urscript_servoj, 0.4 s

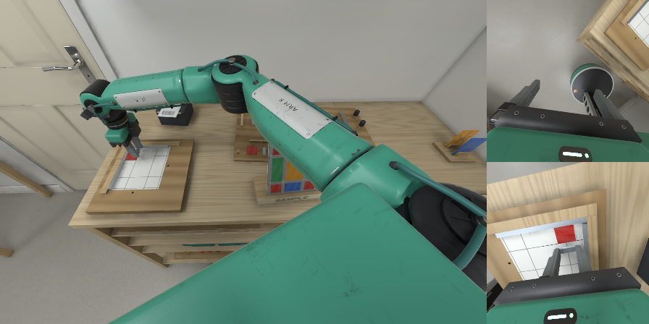R joints 91 -3 -103 55 -82 80 -6, 685 91 56, 0 0 -100, 90 -45 0, 31. L joints 125 83 -98 127 110 -108 47, 384 402 274, 0 0 -100, 0 -100 0, 110. Torso joints 583. Base. Head -28 52. Camera 121 -33 547, 54 -29 -79, -47 -88 0
servoj([1.5922, -0.0547, -1.7958, 0.9654, -1.4260, 1.3906, -0.1039]) # right
rq_move(184) # right
servoj([2.1866, 1.4427, -1.7162, 2.2194, 1.9239, -1.8883, 0.8275]) # left
rq_move(0) # left
set_torso([0.583])
set_base([0.000, 0.000, 0.0000])
set_head([-0.4893, 0.9035])

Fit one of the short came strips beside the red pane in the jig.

servoj([1.5927, -0.0485, -1.7963, 0.9728, -1.4267, 1.3897, -0.1023]) # right
rq_move(207) # right
